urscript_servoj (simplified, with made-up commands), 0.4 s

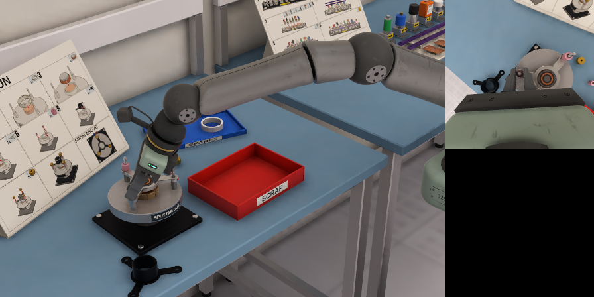R joints 17 56 -19 49 7 48 18, 749 -364 982, 35 -35 -87, -71 -71 0, 15. Torso joints 494. Base. Camera 1445 669 1810, -58 -63 -51, -73 68 -2
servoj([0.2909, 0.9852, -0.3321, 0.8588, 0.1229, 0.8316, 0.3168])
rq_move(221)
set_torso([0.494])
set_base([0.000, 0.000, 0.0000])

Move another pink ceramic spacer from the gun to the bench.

servoj([0.3002, 0.9629, -0.3325, 0.8022, 0.1200, 0.9078, 0.3105])
rq_move(255)
set_base([0.000, 0.000, 0.0003])
